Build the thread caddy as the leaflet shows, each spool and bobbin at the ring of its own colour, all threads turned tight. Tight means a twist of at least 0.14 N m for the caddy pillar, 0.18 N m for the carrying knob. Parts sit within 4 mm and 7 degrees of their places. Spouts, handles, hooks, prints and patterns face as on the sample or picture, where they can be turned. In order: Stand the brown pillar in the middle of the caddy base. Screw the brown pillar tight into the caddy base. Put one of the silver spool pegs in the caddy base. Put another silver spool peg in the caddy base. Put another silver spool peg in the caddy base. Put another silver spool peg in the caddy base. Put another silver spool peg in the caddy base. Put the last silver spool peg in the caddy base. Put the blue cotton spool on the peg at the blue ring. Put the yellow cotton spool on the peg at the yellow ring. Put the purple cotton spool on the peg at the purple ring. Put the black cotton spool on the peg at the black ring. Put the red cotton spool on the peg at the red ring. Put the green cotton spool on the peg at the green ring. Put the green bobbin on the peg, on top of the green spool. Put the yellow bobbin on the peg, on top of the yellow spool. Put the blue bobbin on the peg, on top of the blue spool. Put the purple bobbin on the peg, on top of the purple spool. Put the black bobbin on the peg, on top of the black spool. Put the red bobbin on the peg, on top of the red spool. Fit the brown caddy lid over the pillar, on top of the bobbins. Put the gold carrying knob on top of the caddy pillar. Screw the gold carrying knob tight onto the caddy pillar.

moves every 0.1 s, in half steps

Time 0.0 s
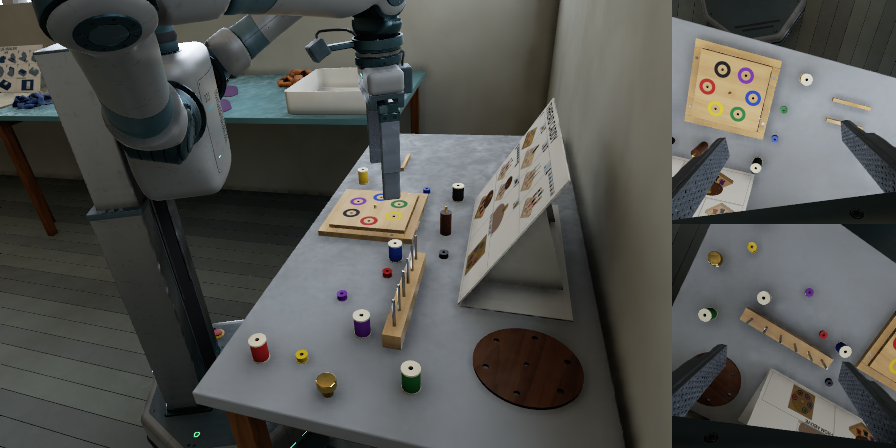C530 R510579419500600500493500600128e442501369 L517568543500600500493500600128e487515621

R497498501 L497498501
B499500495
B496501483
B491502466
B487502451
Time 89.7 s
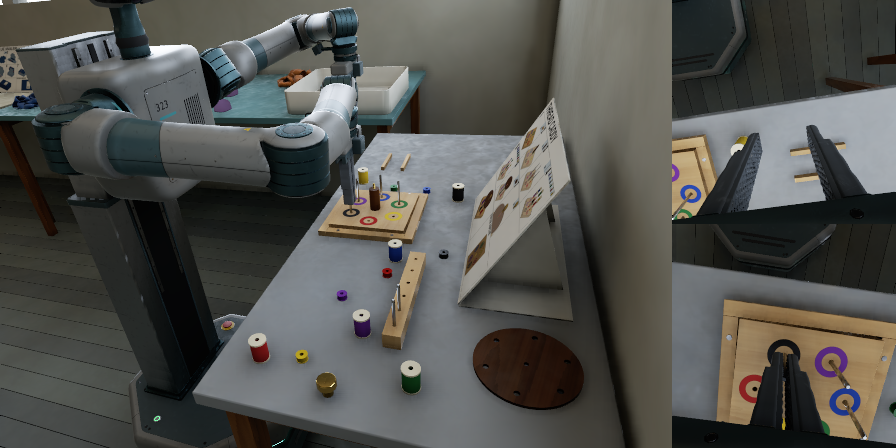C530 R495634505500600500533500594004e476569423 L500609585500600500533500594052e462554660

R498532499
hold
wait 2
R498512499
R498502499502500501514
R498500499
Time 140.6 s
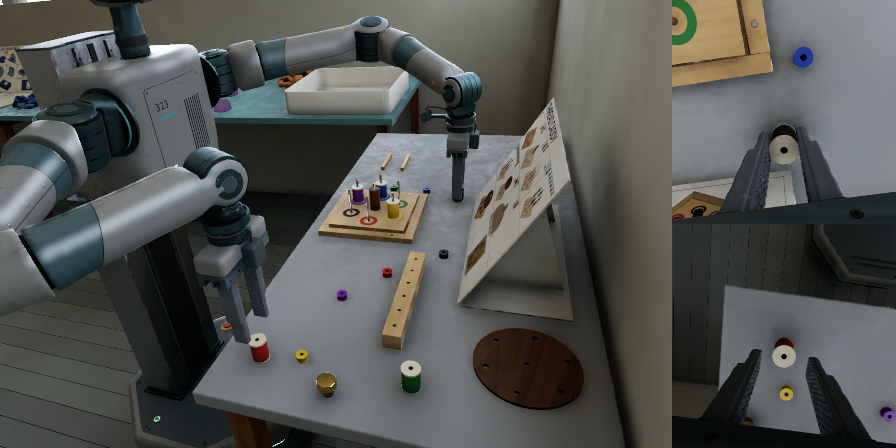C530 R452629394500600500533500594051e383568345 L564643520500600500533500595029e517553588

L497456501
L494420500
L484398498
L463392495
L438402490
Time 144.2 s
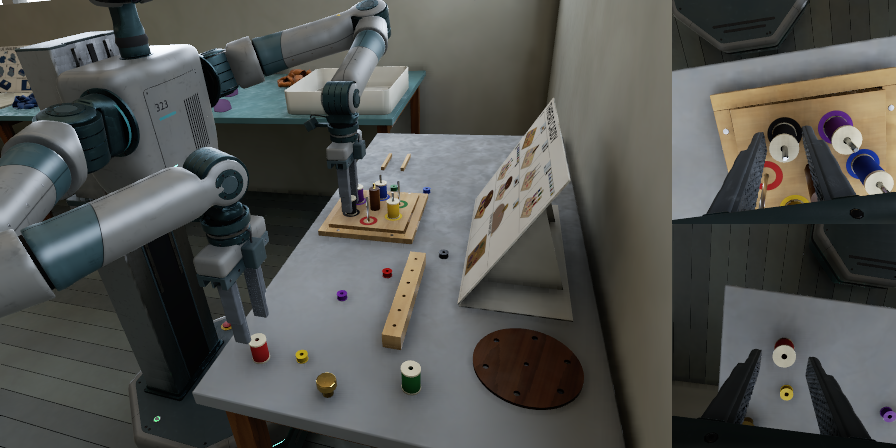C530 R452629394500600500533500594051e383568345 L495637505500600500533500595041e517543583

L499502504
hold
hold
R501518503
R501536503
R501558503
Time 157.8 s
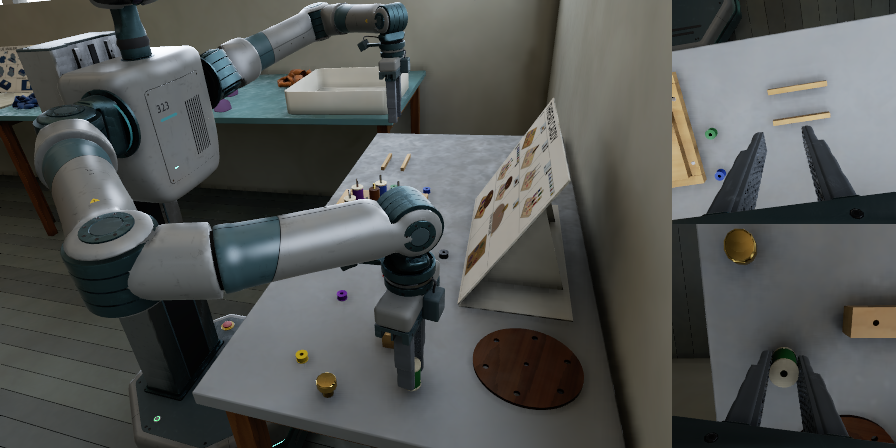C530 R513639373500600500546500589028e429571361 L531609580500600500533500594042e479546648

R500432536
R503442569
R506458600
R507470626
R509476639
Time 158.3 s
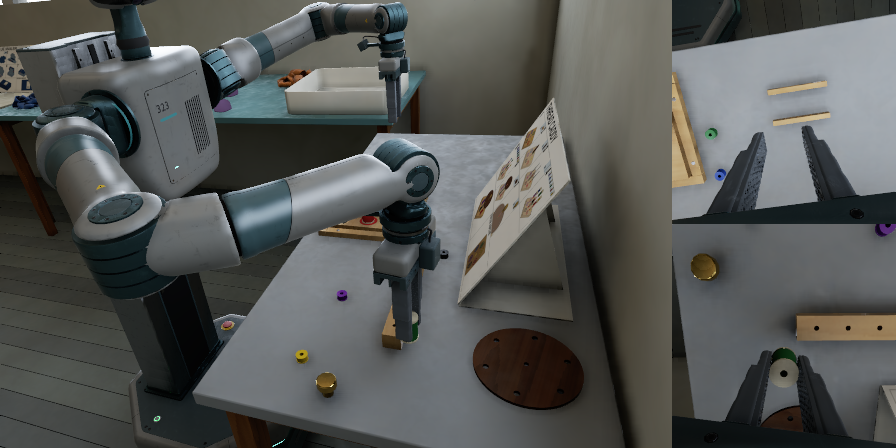C530 R515630390500600499546501589028e433566363 L531609580500600500533500594042e479546648

R509478646
R509478646
R509478646
R509478646
R509478646e565484562
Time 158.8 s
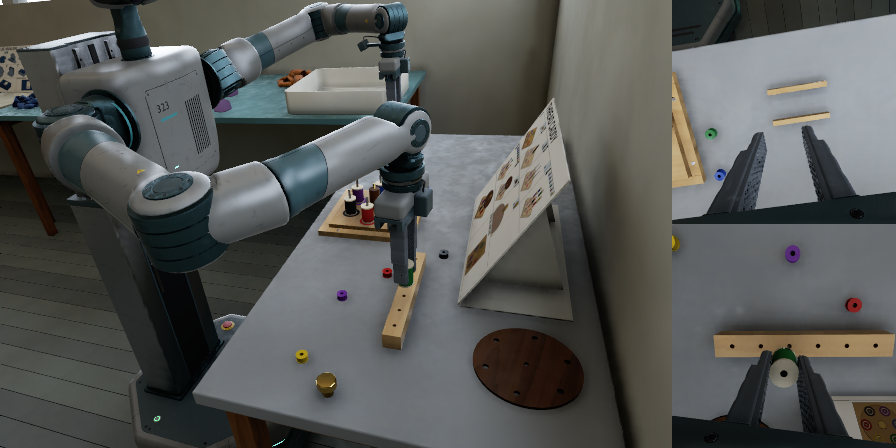C530 R517626420500600499546501589028e445565372 L531609580500600500533500594042e479546648

R509478646e566488569
R509476646e568488576
R507478645e570490583
R507478645
R509478644
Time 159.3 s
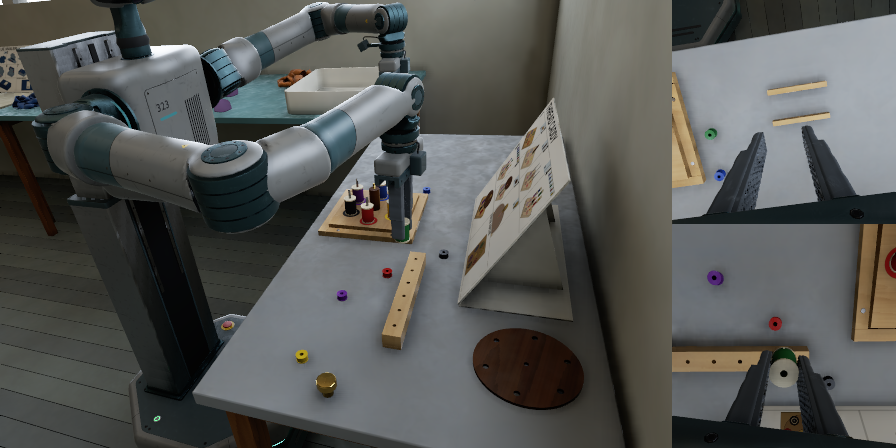C530 R519622446500600499546501589028e459562387 L531609580500600500533500594042e479545648

R509476644
R509478644
R507478645503500499500
R507478645
R509478646
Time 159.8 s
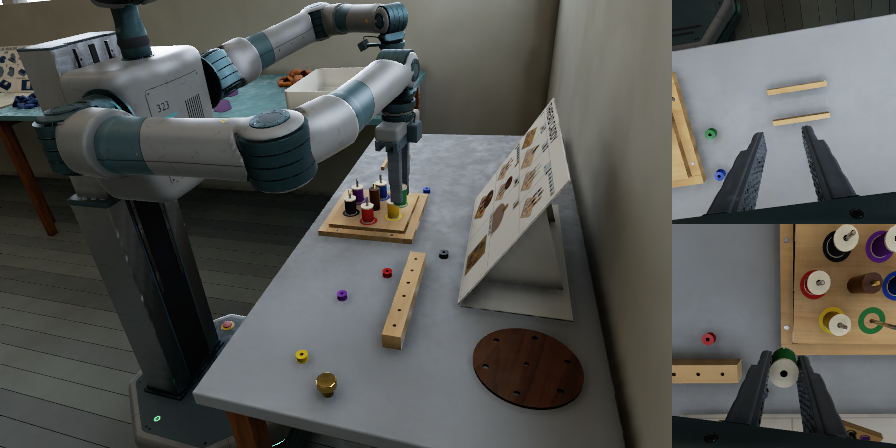C530 R522618478499600500546500589028e471559408 L531609580500600500533500594042e479546648

R509478644
R508478641
R508480635
R505490615
R503502591
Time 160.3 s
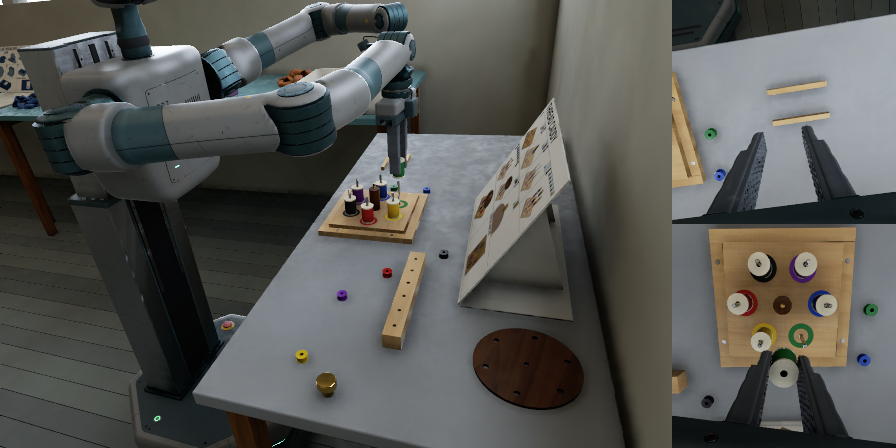C530 R525614505499600500546500589028e478556433 L531609580501600500533500594042e479545647

R501520556
R500530530
R498528510
hold
hold
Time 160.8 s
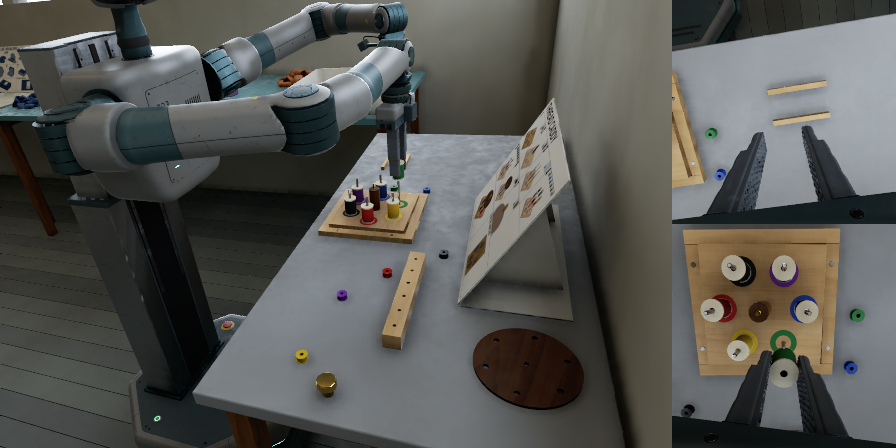C530 R525619511500600500546500589028e479559439 L531609580500600500533500594042e479545647

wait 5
R497496497
hold
hold
hold
R498498499
hold
R498502499
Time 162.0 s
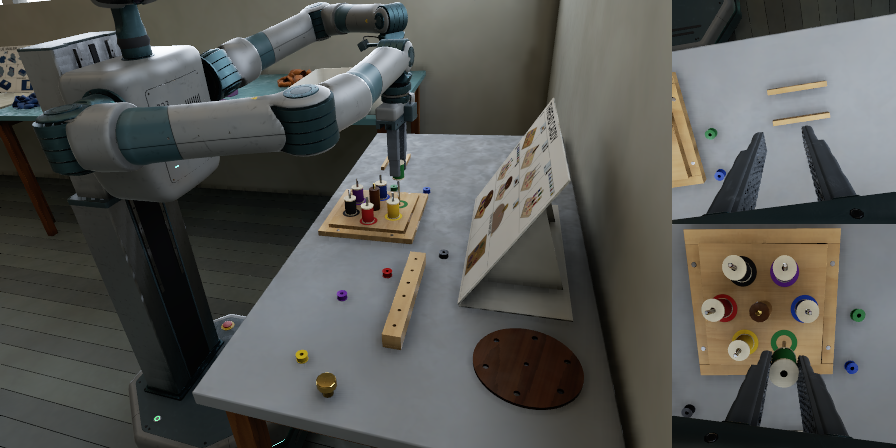C530 R525619511500600500546500589028e479559439 L531609580500600500533500594042e479545647

R496510499
R496520499
R496526499
R498536499
R498550499
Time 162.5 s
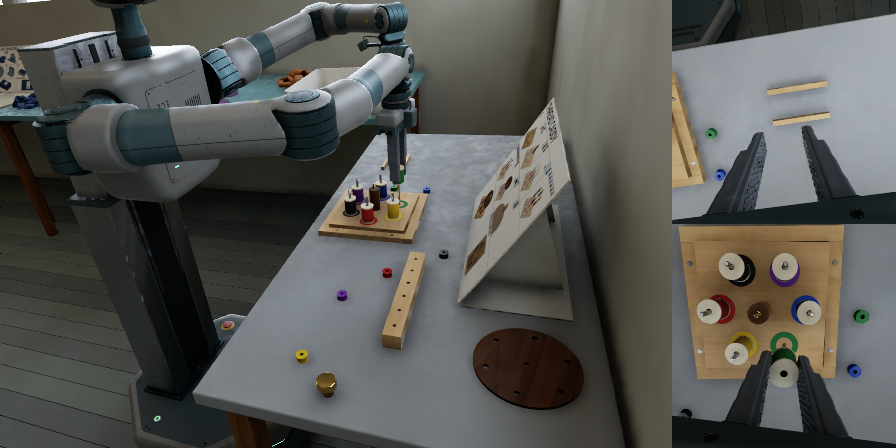C530 R525623511500600500546500589028e480561439 L531609580500600500533500594042e479545647

R498562499
R498566499
R498560499
R498546499
R498528499500500500514
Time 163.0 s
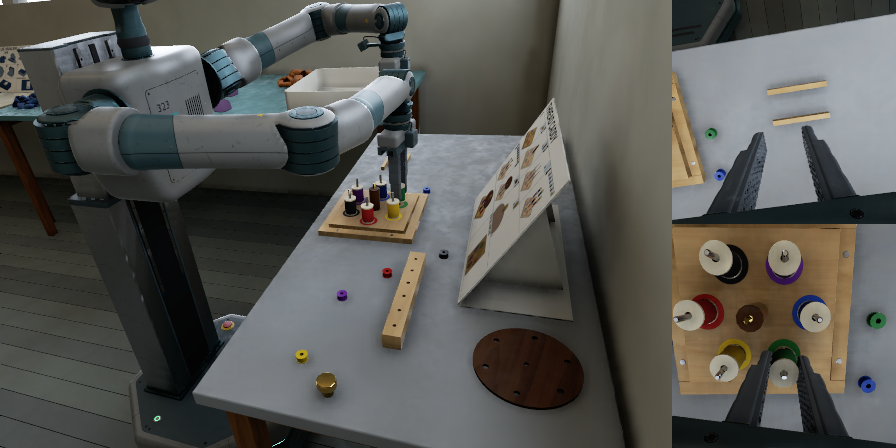C530 R525635511500600500546500589028e479568439 L531609580500600500533500594042e479545647

R498514499
hold
hold
hold
R497498497
hold
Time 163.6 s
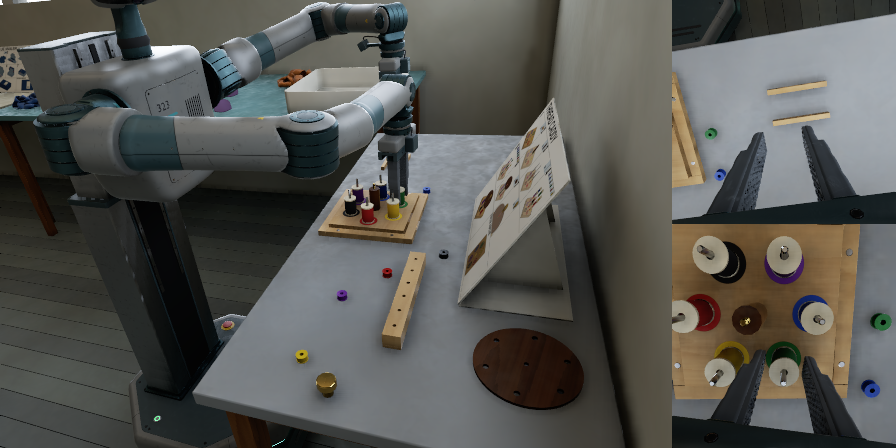C530 R525637511500600500546500589042e479569439 L531609580500600500533500594042e479545647

hold
hold
hold
R498476499
R498452499 L497498497500498500500
R498416499 L495506483500486500500
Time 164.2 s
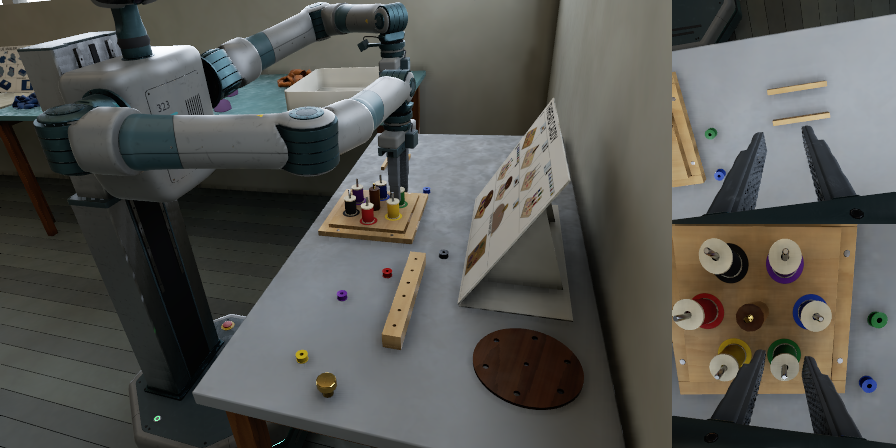C530 R526633511500600500546500589042e479568439 L531609580500600500533500595042e479545647

R494394498 L491516467500470500500
R491394488 L488532440500446500500
R484410473 L483544417500426500500e548486456
R473444446500498500500 L481554400500410500500e559484443
R460474417 L478558390500402500500e564484434
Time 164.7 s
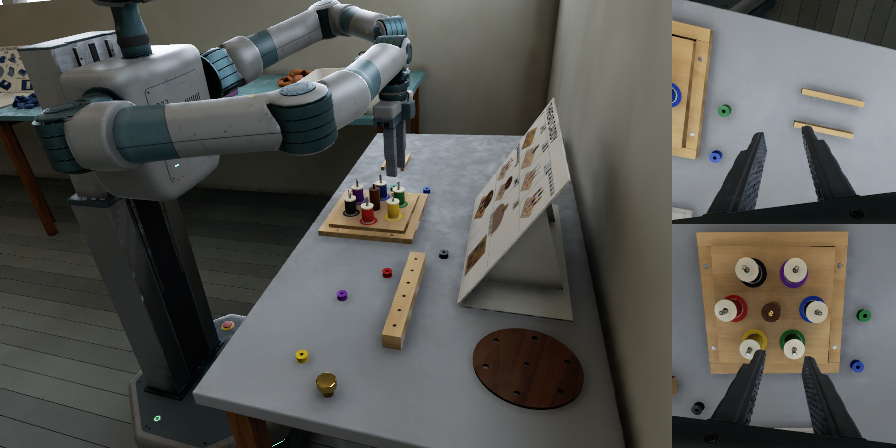C530 R523616506500600500546500589042e479557435 L529617566500600501490499599042e486544641

R449500390500496500500 L478562386498396499500e568492425
R439510374500496500500 L478562386498396499500
R436514366500496500500 L478562396498404499500
R435516363500496500500e449526366 L483560413498418499500
R435516363499494502500 L488554440498442499500
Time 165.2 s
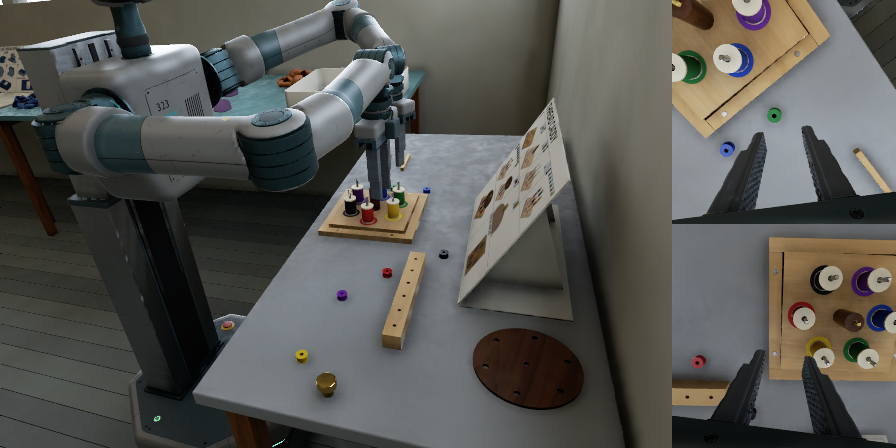C530 R511619481501600500544499590042e471559409 L525630546500600501431500573042e499543626

R435516363499494502500 L491546465498466499500
R435516363499494502500 L495530485
R435516363 L496514494
R435516363499496502500
R433516363499496502500
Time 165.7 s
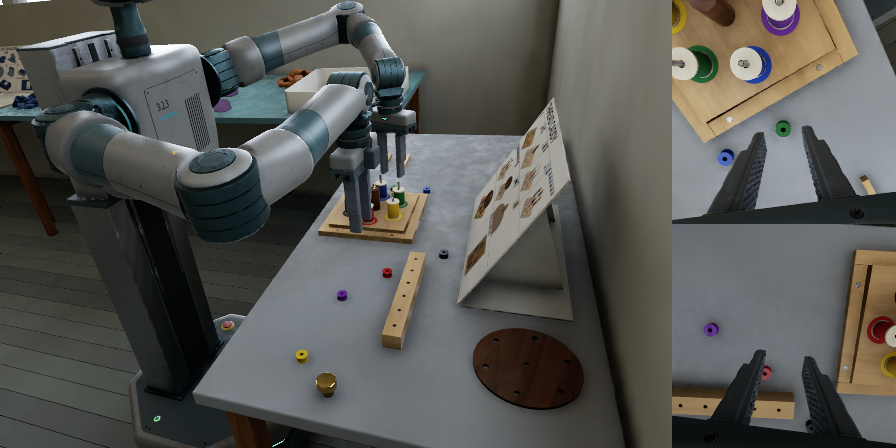C530 R499622454501600500540499592042e456563384 L525635543500600500424500565042e502545622

R433516363499496502500
R435516363499496502500
R435516363497494501500
R437516364
R435516363498494499500
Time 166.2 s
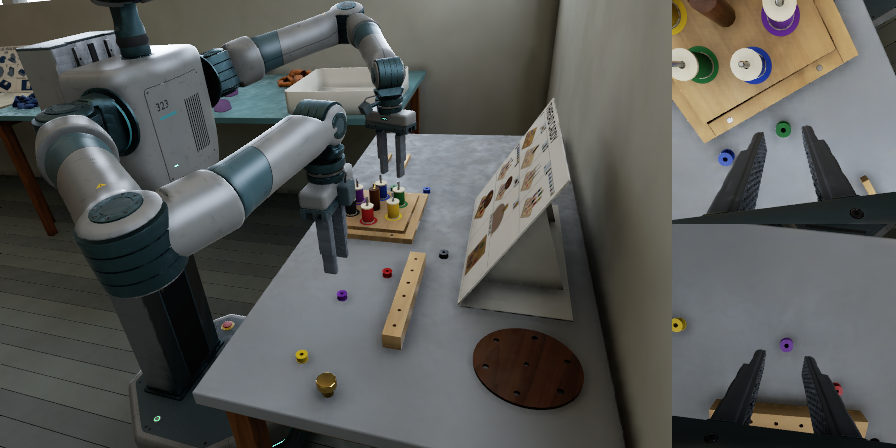C530 R486626426500600500537500593042e433566363 L525635543500600500424500565042e502545622

R437516364500496500500e370502425
R437516362500496500500
R436516366499496502500
R443516377499496502500
R449520394498496499500
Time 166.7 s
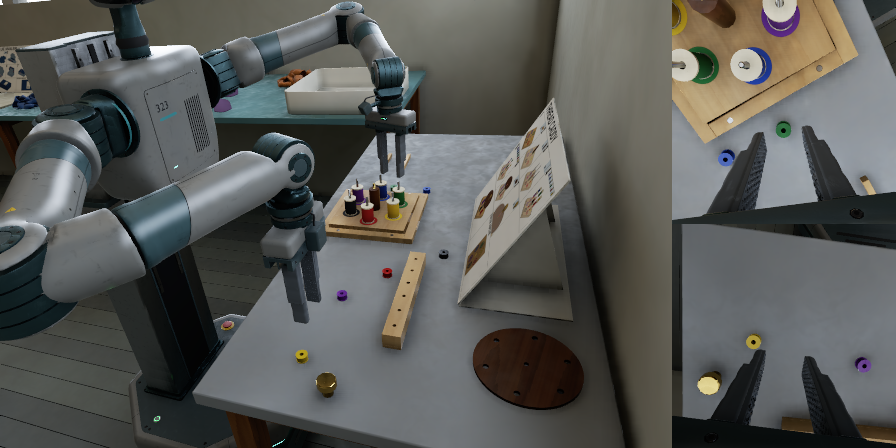C530 R474629400500600500534499594042e407567350 L525634542500600500424500565042e502546622

R463528425
R476534455498498499500
R488528481
hold
hold
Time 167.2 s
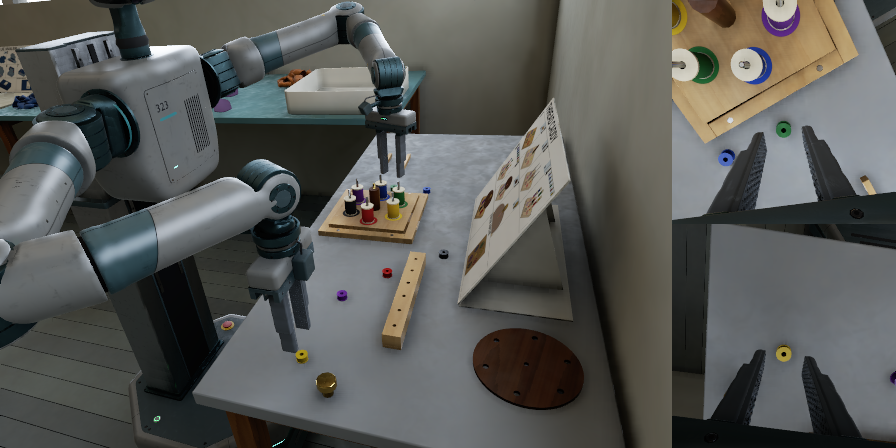C530 R470635392501600500533500594042e397569348 L525635542500600500424500565042e502546622

hold
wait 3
R501498503 L499500502
hold
hold
L499498502
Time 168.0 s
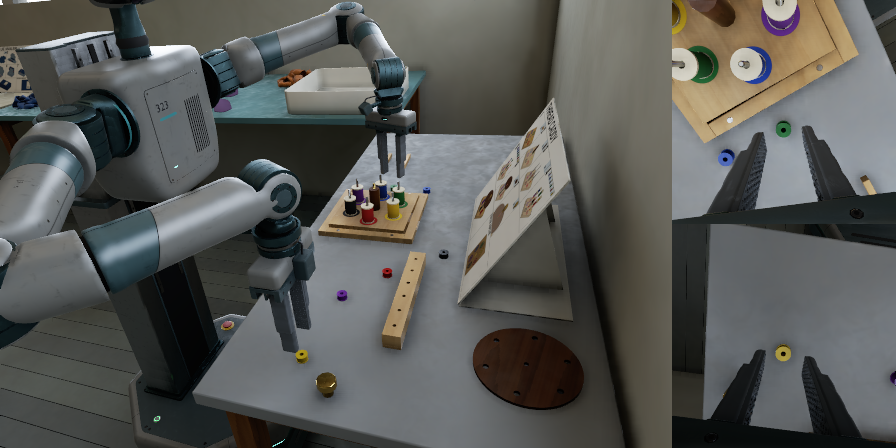C530 R470635392500600500533500594042e397569348 L525635543500600500424500565042e502546622

hold
hold
L499514502e504500495
L501530503
L501546503
L500552500
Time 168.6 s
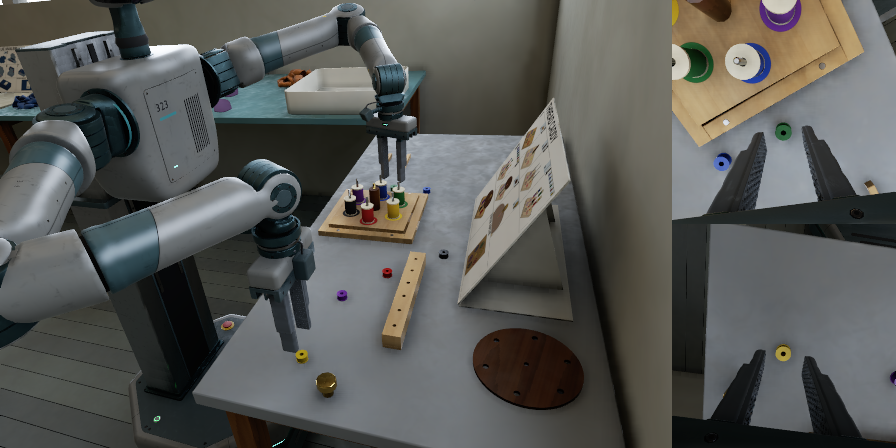C530 R470635392501600500533500594042e397568348 L525640543500600500424500565042e503547621

L499548502
L497538501
L497522501
hold
R497498501
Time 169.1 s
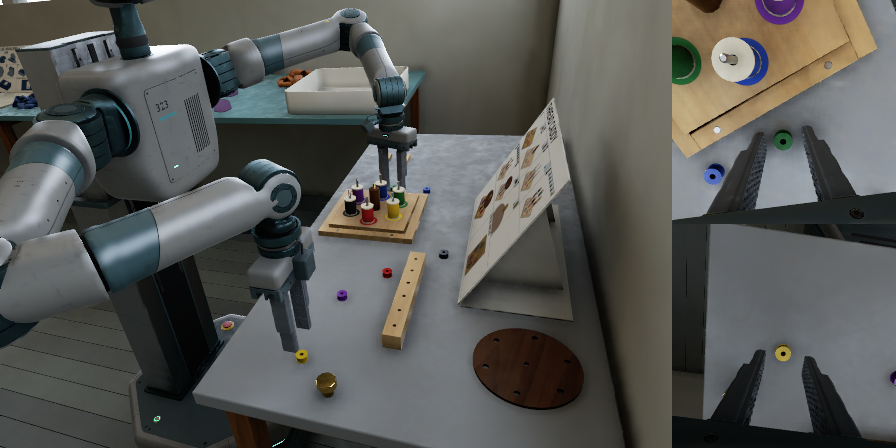C530 R470635392501600500533500594042e397569348 L525646543500600500424500565042e504550620

L500498500500500500475
hold
hold
L497498501500500500495
L497498501
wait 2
L498480499
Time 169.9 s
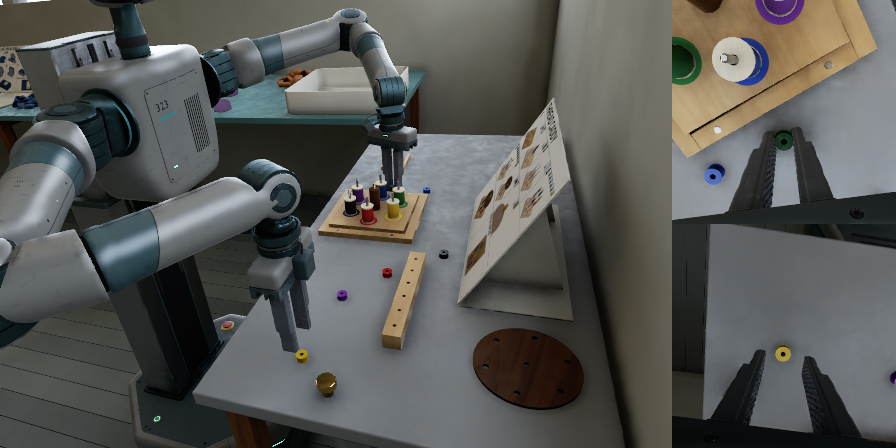C530 R470635392501600500533500594042e397569348 L525646543500600500424500565019e504550620

L498462499
L500436489500506500500
L497424478500512500500e504460484
L499422455500524500500
L500430436500534500500
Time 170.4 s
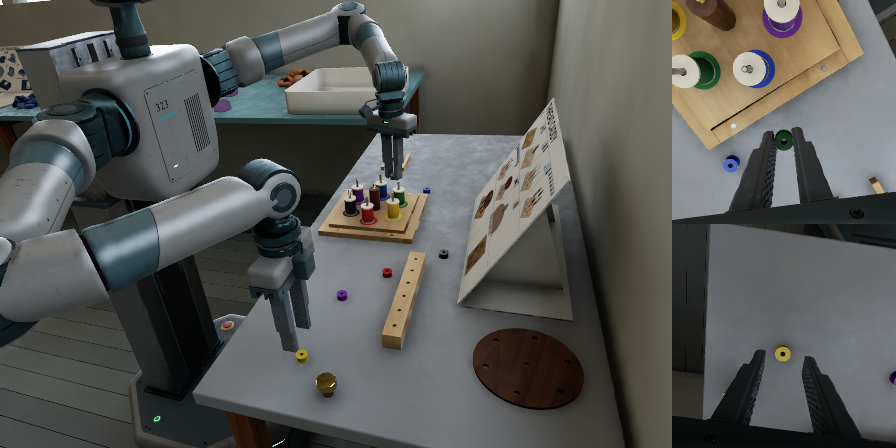C530 R470635392501600500533500594042e397568348 L525635540500600500428500569019e504545619

L498440423500542500500
L498446416499544502500
L498446416500546500500
L498448416498544499500
L499450421498544499500e523470425
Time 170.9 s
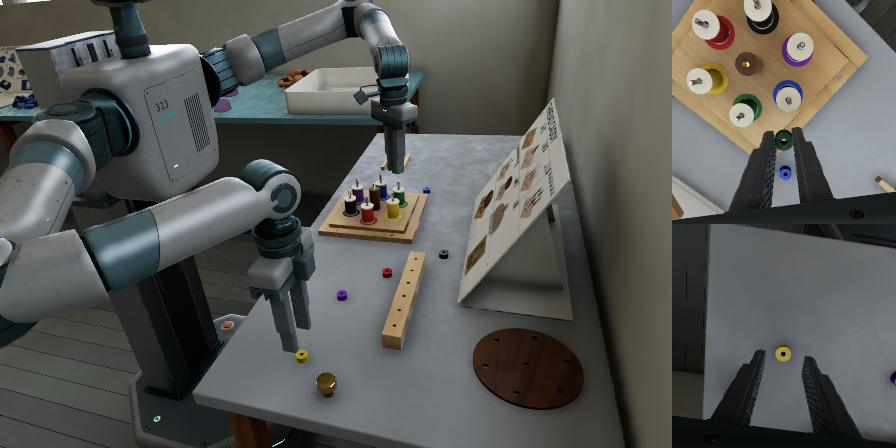C530 R470635392500600500533500594042e397568348 L525624524500600500452500588019e509539605

L499456427498540499500
L498472440500532500500
L499492455500524500500
L499512472500516500500
L498524487
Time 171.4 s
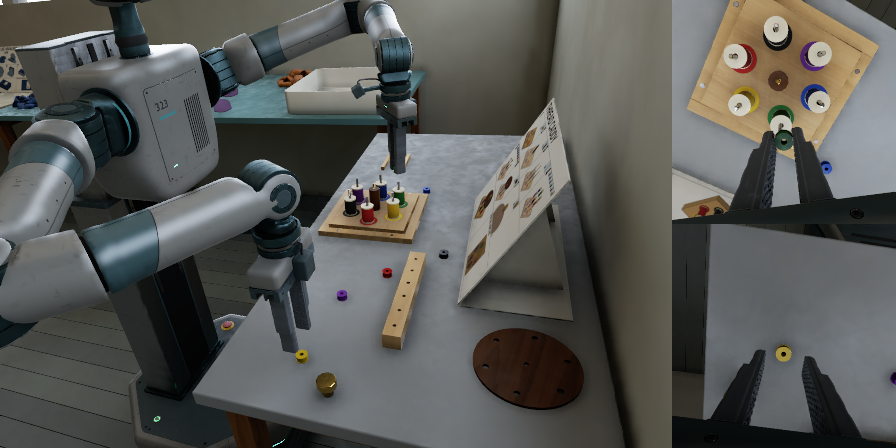C530 R470635392501600500533500594042e397568348 L525619512500600500472500596019e512535594

L498522495
L498514499
L499504502
hold
hold
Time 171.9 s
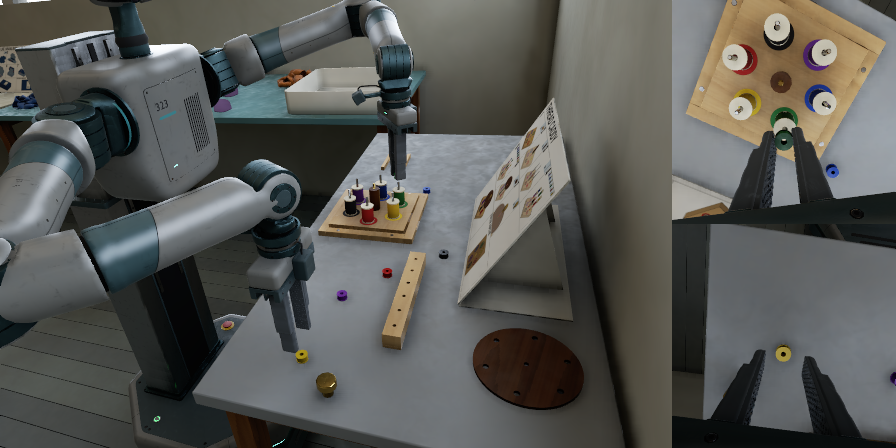C530 R470635392501600500533500594042e397568348 L525622511500600500474500596019e513537593

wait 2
L497506501
L497512501
L497518501
L499518502
hold
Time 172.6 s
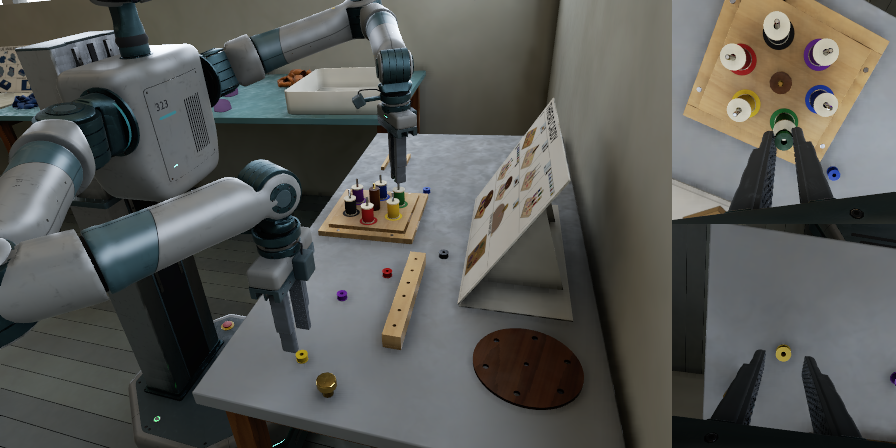C530 R470635392501600500533500594042e397568348 L525625511500600500474500596019e513539593

L499506502
hold
hold
hold
L497508501
L497516501
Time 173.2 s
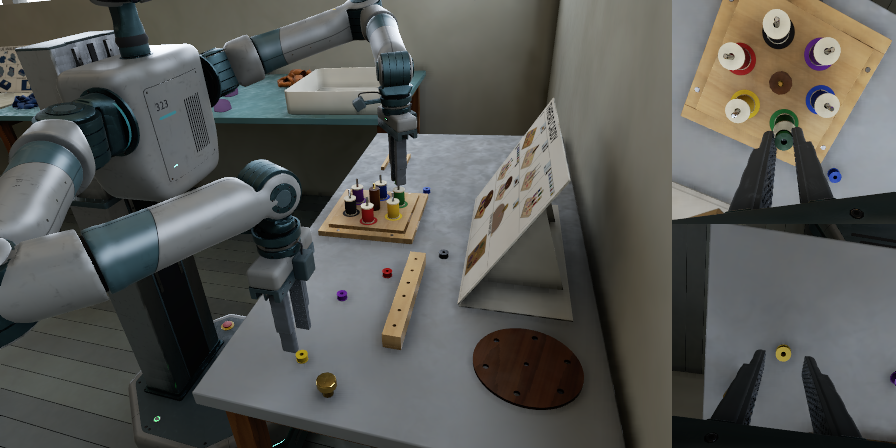C530 R470635392501600500533500594042e397568348 L525626511500600500474500596019e514539593

L497524501
L499524502500500500513
hold
L499508502
hold
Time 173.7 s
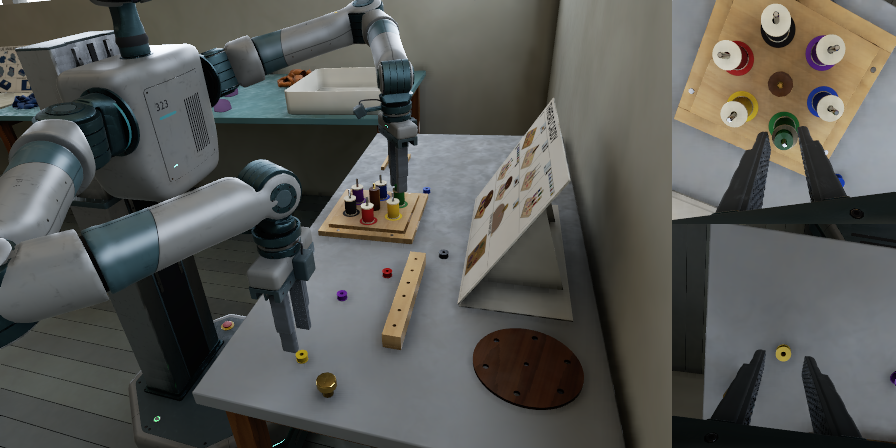C530 R470635392501600500533500594042e397568348 L525630511500600500474500596032e514542593

hold
hold
R500514500
R502530501
R502546501
R500552500
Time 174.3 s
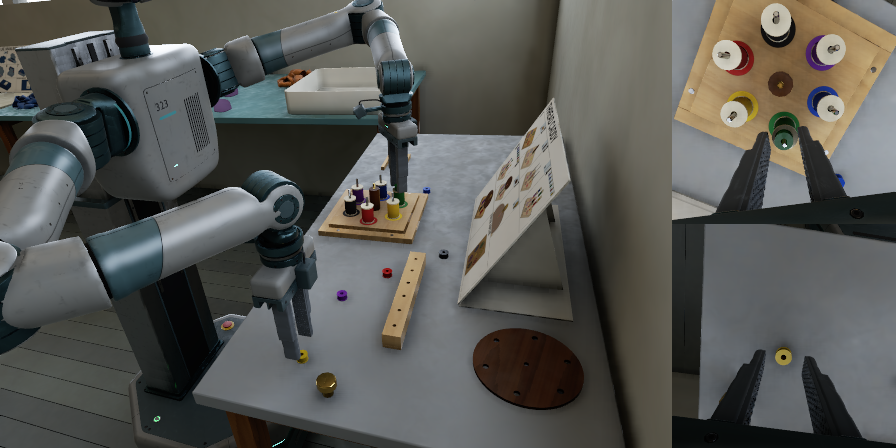C530 R470640392500600500533500594042e397570348 L525630511500600500474500596032e514542593

R499546502500500500500
R497536501
R499520502
hold
R499502502500500500500
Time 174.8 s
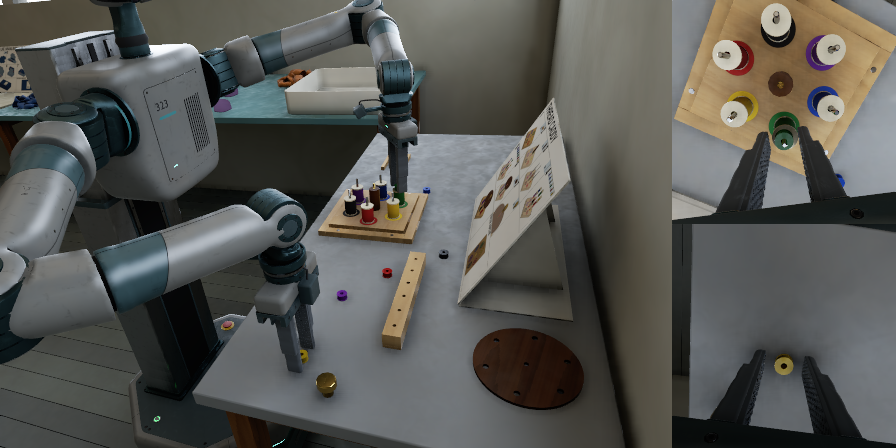C530 R470646392500600500533500594042e397573348 L525630511500600500474500596032e514542593

R499500502500500500474
hold
hold
R497498501500500500495
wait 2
R499476502 L497478501
R501456504 L499456504
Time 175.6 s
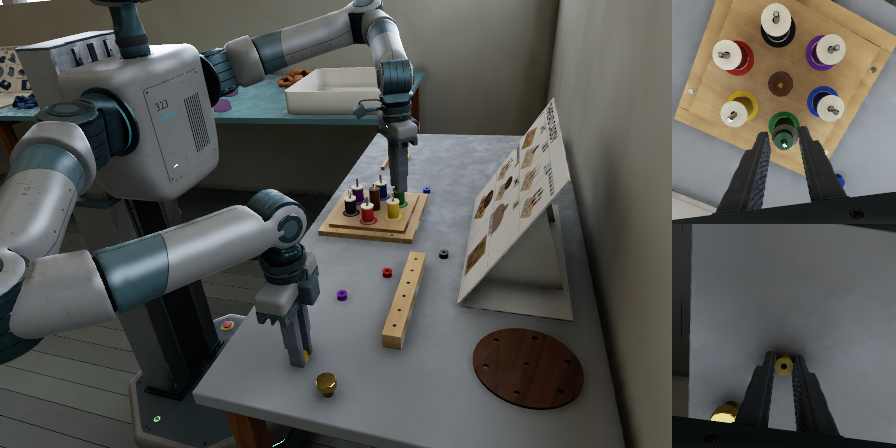C530 R470646392500600500533500594019e397573348 L525630511500600500474500596032e514542593

R506434517 L502428507e489462507
R513430535e538472507 L505416515500504500500e486458516
R529440568e570478519 L522422533500510500500e483466530
R542456596e597484531 L541438557500516500500e480484548
R553468619 L561458584500520500500e477496562
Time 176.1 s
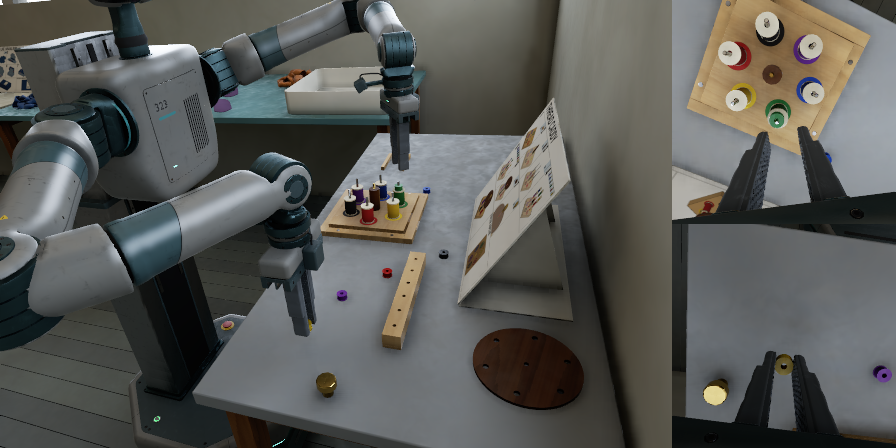C530 R474634400500600500533500594019e405568350 L528615515500600500478500597032e511535598

R559472630 L576468602500526500510e474506571
R562472635 L582474613500528500500e471508573
R562472635 L583476617500530500500
R562474635 L583476617500530500500
R560474634 L583474617501530498500
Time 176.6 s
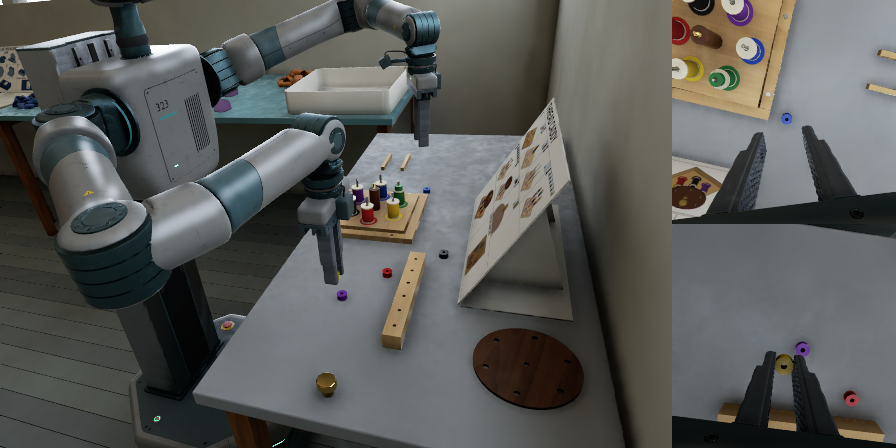C530 R486629423500600500533500594019e431567362 L543610534500600500494500600042e506536612

R560474634 L584474615501530498500
R560474634 L582476613501530498500
R560474634 L574480601501526498500e491506520
R560476634 L560490586503522499500
R560474633 L541506557503516499500
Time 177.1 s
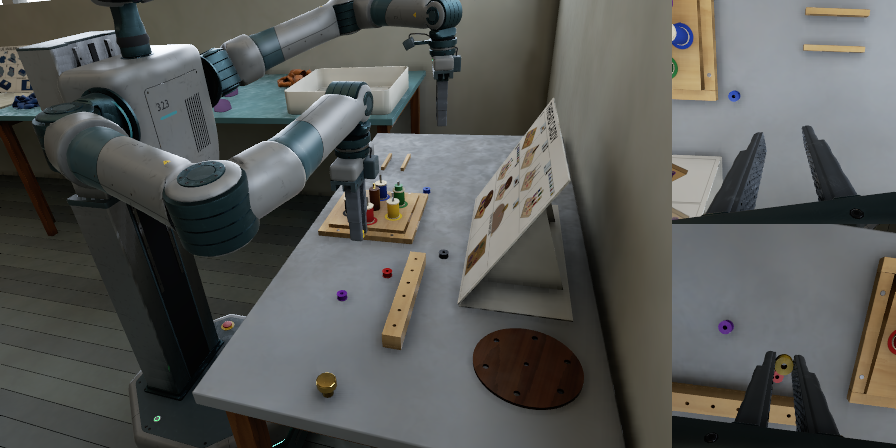C530 R500624453499600500533501594019e454565382 L561606558499600499516501599042e502539620

R558474632 L524520534
R558474632 L509520516501504498500
R558474632
R558476632
R554476626
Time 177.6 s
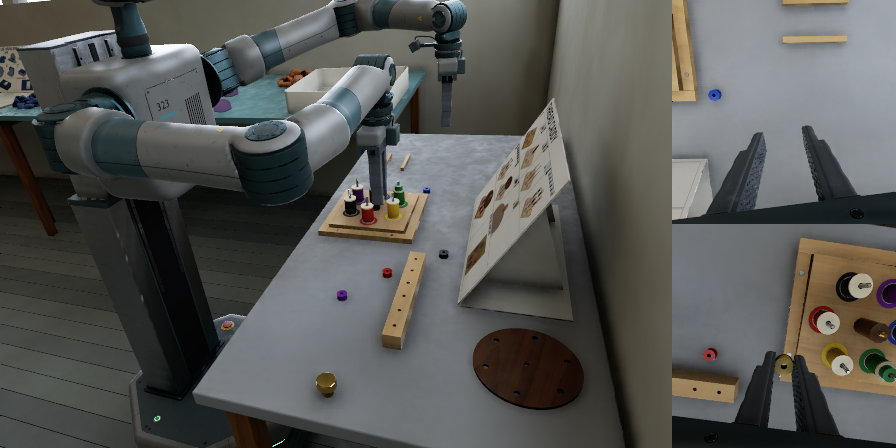C530 R512619480499600499533501594019e470561407 L564609563500600500520500598042e502541621

R547486606
R536500583
R524518551
R512530526
R503526510
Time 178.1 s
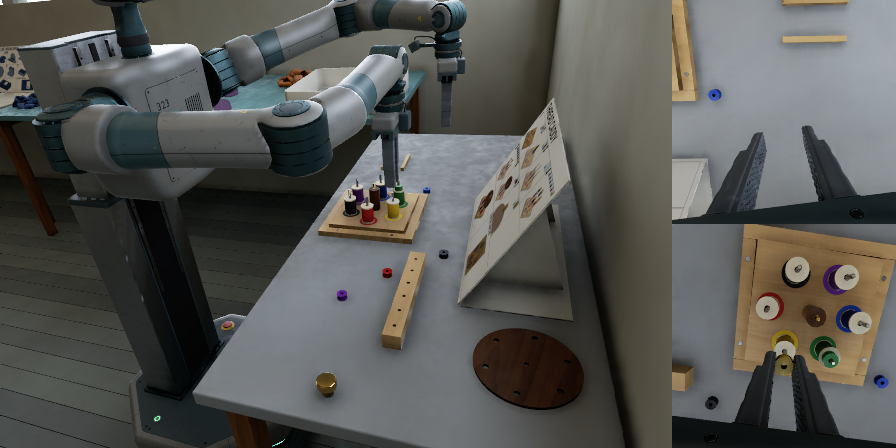C530 R520620496500600500533500594019e476561424 L564609562500600500520500598042e502540621

hold
R497504501
L498498499
hold
hold
